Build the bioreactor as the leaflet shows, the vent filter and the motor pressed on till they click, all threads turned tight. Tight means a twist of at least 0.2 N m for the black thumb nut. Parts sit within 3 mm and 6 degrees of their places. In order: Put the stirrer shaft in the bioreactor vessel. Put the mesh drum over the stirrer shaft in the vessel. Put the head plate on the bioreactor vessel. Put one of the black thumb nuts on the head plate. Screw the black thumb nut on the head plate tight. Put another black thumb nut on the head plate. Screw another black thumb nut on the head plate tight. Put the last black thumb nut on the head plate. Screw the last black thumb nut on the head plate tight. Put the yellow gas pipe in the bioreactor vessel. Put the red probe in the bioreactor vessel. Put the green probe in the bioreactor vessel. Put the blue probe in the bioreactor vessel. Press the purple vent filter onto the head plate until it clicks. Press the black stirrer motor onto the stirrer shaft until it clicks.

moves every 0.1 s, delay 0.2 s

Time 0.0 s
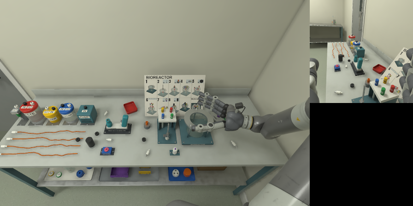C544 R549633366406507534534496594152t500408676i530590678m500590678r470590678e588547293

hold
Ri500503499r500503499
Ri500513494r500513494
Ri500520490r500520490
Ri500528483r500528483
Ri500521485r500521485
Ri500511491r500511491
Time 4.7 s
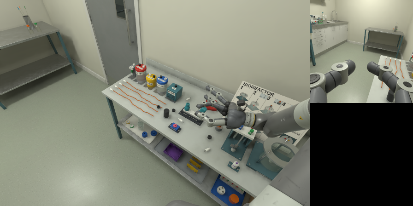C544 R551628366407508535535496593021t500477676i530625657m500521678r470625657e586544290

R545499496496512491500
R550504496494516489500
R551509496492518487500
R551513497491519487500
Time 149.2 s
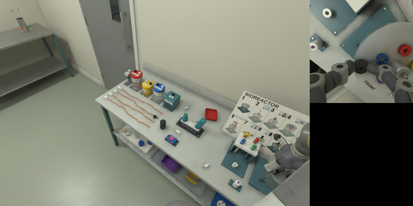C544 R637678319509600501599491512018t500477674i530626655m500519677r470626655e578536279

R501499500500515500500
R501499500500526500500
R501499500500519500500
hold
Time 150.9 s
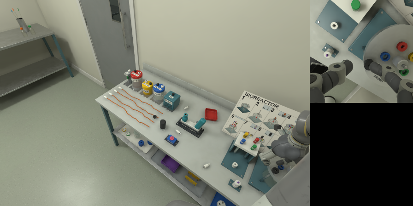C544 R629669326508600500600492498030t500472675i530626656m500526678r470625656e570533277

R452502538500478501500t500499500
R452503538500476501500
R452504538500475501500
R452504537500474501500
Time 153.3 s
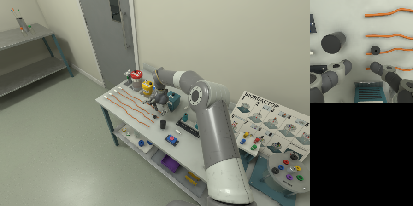C544 R504695425500600499427500568033t500470676i530625657m500527678r470625657e541585340

R495514506
R500504502501499500500
hold
hold
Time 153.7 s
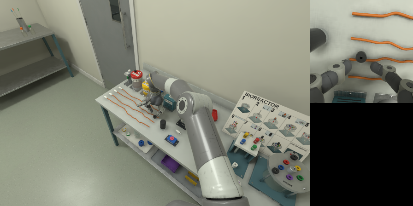C544 R499704430500600499419501559033t500470676i530625657m500527678r470625657e533600344

hold
hold
R500507500t500498500m500503500
R500515500
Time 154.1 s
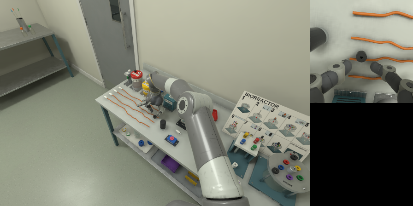C544 R499704430500600500419500559033t500470676i530625657m500527678r470625657e533600344

R499520500m500502500
R499519500
R500516499
R500511500
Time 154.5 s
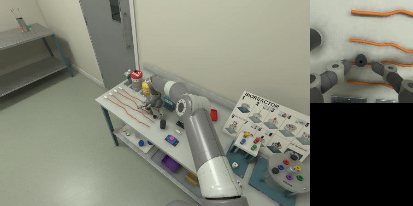C544 R499711430500600499419501559038t500469676i530625657m500529678r470625657e533604345

R500506500
hold
hold
Rt500504500m500496500
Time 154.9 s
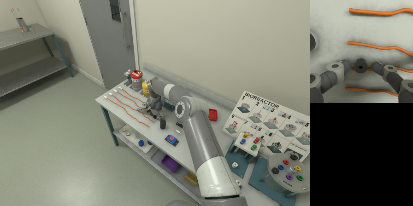C544 R499715430500600500419500559038t500468676i530625657m500529678r470625657e532607346

R500501500t500505500m500495500
Rt500505500m500495500
Rt500505500m500495500
Rt500505500m500495500
Rt500507498i500499501m500489497r500499501
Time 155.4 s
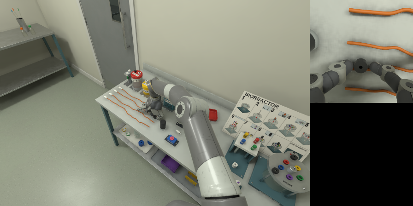C544 R499715430500600500419500559029t500473676i530625657m500525678r470625657e532607346

Rt500518493i500495504m500472488r500494505
Rt500521491i500492507m500469485r500493506
Rt500518493i500493506m500474488r500492506
Rt500517494i500492506m500475489r500492506
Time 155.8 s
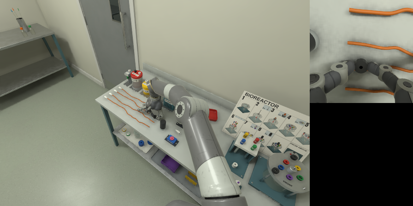C544 R499715430500600500419500559020t500477675i530622660m500520677r470622659e532607346

Rt500515495i500508493m500478491r500508493
hold
hold
hold
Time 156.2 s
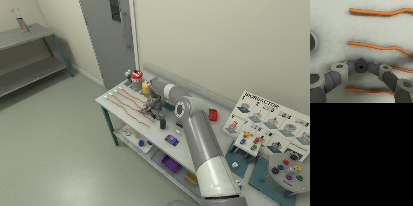C544 R499715430500600500419500559020t500477675i530620661m500520677r470620661e532607346

hold
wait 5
R501497500
R501493500
R502482499500499500500
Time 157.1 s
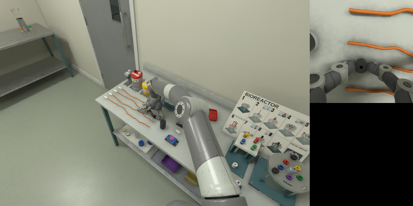C544 R499715430500600500419500559020t500477675i530626656m500520677r470626656e532607346

R505473496500498500500
R515465488500496500500e522462492
R527462479500494500500
R536463472500493500500
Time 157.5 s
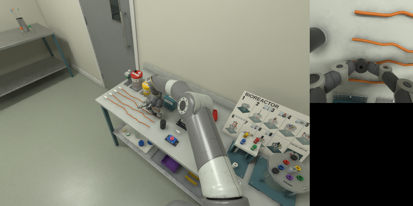C544 R501706428500600500418500557020t500477675i530626656m500520677r470626656e534601344

R541468467499493500500
R544473465499492500500
R546477464499491500500
R546480463499491500500
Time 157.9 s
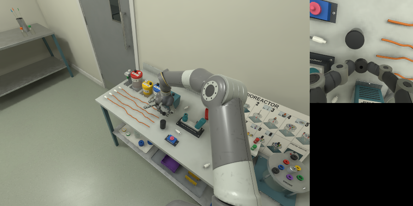C544 R516691416500600501412500548020t500477675i530626656m500520677r470626656e549578336

R547482462498491500500
R547484462498490500500
R548485462499490500500
R548486462499490500500
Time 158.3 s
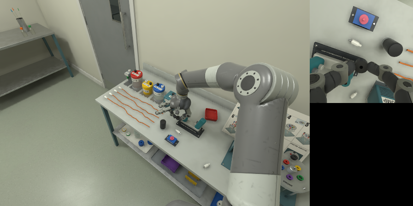C544 R539681397500600501405500532020t500477675i530626656m500520677r470626656e566557319

R548487462499489500500
R548489462499489500500e522482464
R548490462499489500500e520484464
R548490462499489500500e515485465
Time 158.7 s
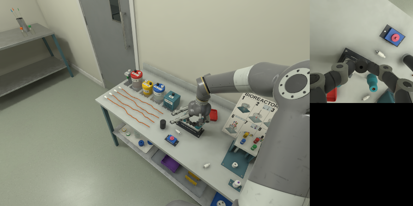C544 R558676382500600501402500518020t500477675i530626656m500520677r470626656e573549306

R548490463499489500500e512486465
R548491462499489500500e510488466
R548492462499490499500e508490467
R548493462499490499500e506491469
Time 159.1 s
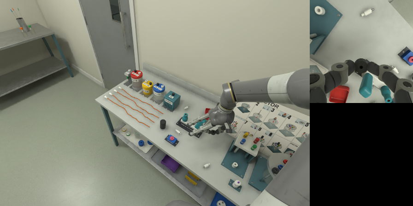C544 R579671365500600501400500500020t500477675i530626656m500520677r470626656e581541289

R548494462499489500500
R548494462499489500500
R548495461499490500500
R548495462500490500500
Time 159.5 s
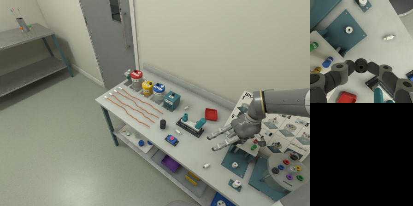C544 R603668346500600500402500482020t500477675i530626656m500520677r470626656e584536271

R547496462500490500500
R548497462499491499500
R548497462499491499500
R547498462499491500500
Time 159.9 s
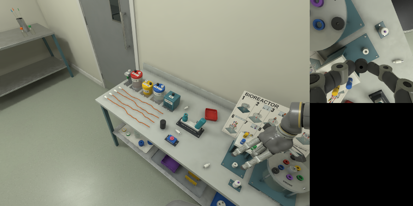C544 R622666331499600501405500468020t500477675i530626656m500520677r470626656e586536263

R546500463500492500500
R541501468500494499500
R533502474499495499500e516509482
R528503477499496499500e523515471
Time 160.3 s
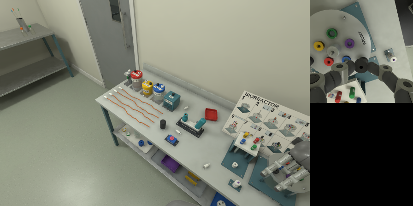C544 R642666314499600500410500456020t500477675i530626656m500520677r470626656e590537254

R528506477500497500500e528521464
R527509479500497500500e529525463
R517513487e522520476
R507515495500499499500
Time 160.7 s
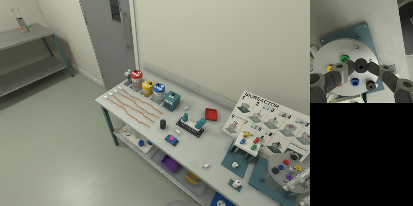C544 R656668303499600500413500451020t500477675i530626656m500520677r470626656e600544242

R501510500
R499504501
hold
hold
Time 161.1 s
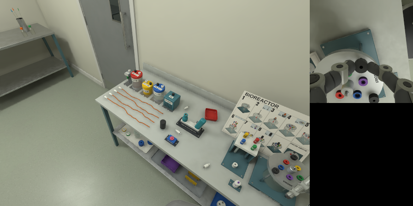C544 R659673301500600500414500449020t500477675i530626656m500520677r470626656e607550236

R500501500500500501500
R500503501
R501505501
R500506500
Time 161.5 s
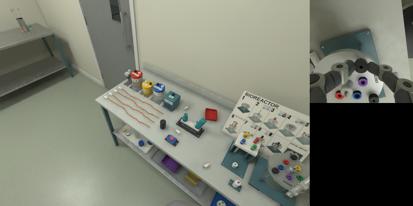C544 R659673301499600500414499449020t500477675i530626656m500520677r470626656e608550236

R500506500
R500506500
R500504500
R499503500499504500500
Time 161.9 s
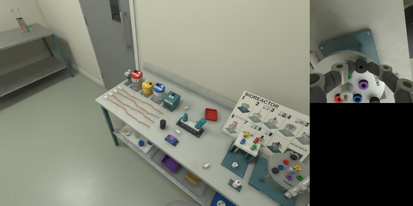C544 R659676301499600500414499449020t500477675i530626656m500520677r470626656e609552236

R500501500499522500500
R500500500500541500500
R500500500500549500500
R500500500500550500500e494494509
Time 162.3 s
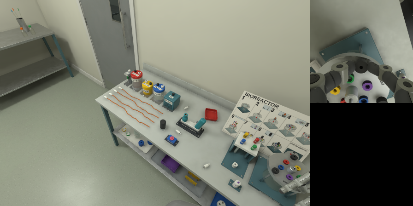C544 R659677301499600500402499480020t500477675i530626656m500520677r470626656e608551239

R500501500500551500500
R500500499500552500500
R500500500500553500500
R499501500500553500500
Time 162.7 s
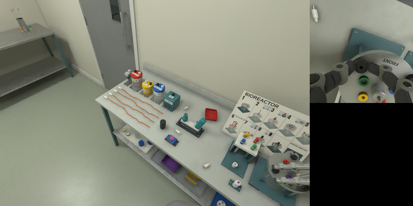C544 R659677301499600501417499556020t500477675i530626656m500520677r470626656e605547245

R499500500500552499500
R500500500500552499500
R500500500500553500500e494496512
R500501500500553500500
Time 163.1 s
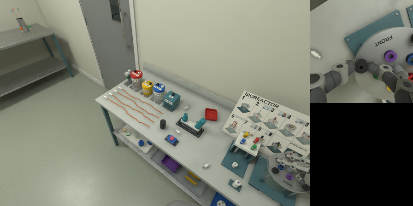C544 R659677301501600501485499599020t500477675i530626656m500520677r470626656e601544252

R500501500500553500500
R499500500500552500500
R500500500500552500500
R500500500500552500500
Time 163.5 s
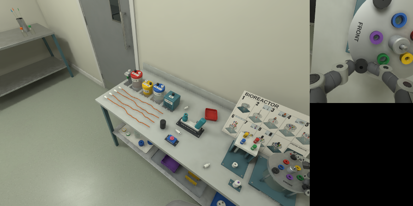C544 R659677301501600501554499584020t500477675i530626656m500520677r470626656e599543256

R500500500500553499500e495498512
R500501500500553499500
R500501500500552500500
R500500501500552500500
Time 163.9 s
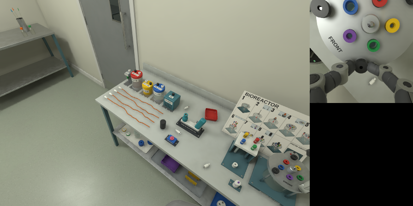C544 R659677301502600500598498518020t500477675i530626656m500520677r470626656e596541262

R500500501500553500500
R500501500500554500500
R500501500500555500500e496501512
R500500500500555500500
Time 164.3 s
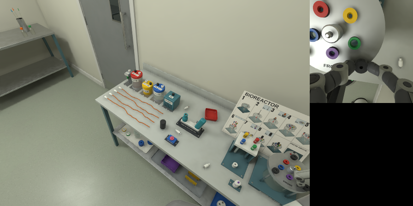C544 R659677301501600499580499440020t500477675i530626656m500520677r470626656e594541269

R500500500500555500500
R500501501499555500500
R500501500499555500500
R500500500500555500500e496501512
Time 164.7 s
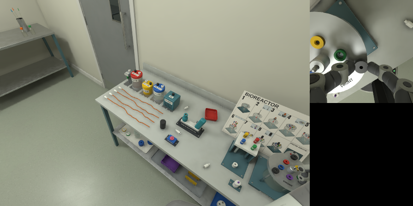C544 R659677301500600499507499400020t500477675i530626656m500520677r470626656e591541275

R500500500500555500500
R500501500500555500500
R500501500500554500500
R500500500500543500500
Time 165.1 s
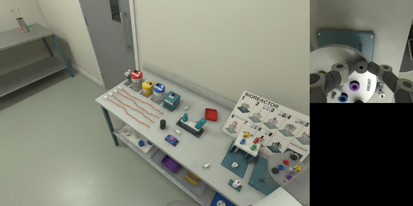C544 R659678301499600500429499430020t500477675i530626656m500520677r470626656e589542281

R500500500499530500500e497502507
R500501500499523500500
R500501500500521500500
R499501500500521500500e492506520
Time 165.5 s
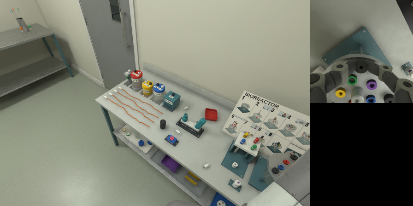C544 R659677301499600500401499483020t500477675i530626656m500520677r470626656e587543287

R499500500500514500500e490507522
R500500501500505500500
hold
hold
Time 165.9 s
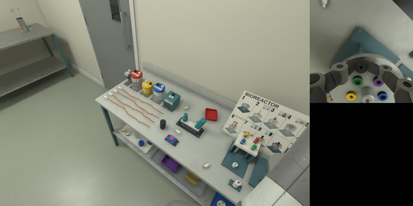C544 R659677301499600500400499508020t500477675i530626656m500520677r470626656e584545293

hold
hold
Rt500510497m500485495
R499499500500497500500t500502499m500496499e497501506
R499498500500482499500t500499500m500501500e496499503
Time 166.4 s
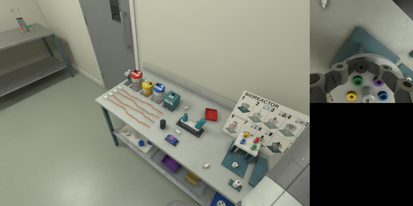C544 R659677301499600501400499508020t500477675i530626656m500520677r470626656e584545294

R499499500500466499500t500498500m500502500
R500498499500457499500t500497500m500503500
R500497499500450499500t500497500m500504500
R500496500500446499500
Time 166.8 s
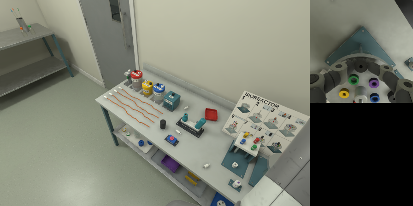C544 R659677301499600500402499481024t500475676i530626656m500522678r470626656e584545293

R500496500500445500500t500498500i500499501m500503500r500500501
R501497499500445500500m500502500r500499501
R501498500500445500500t500499500m500502500e508496481
R500499500500446500500t500499500
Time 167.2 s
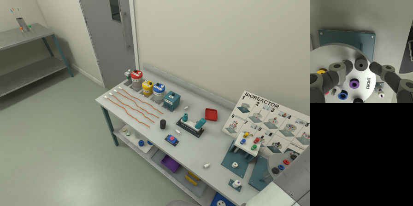C544 R659676301500600500446500416030t500472676i530626656m500525678r470626655e585542286

R500500500500447500500
R500500500500447501500
R501500500500447501500
R501500500500447500500
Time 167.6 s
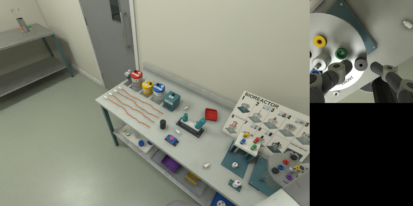C544 R659675301500600500528500404033t500471676i530625656m500527678r470625657e588541279

R500500500501447500500
R499500500501447500500
R500500500500447500500e507500485
R500500501500447500500
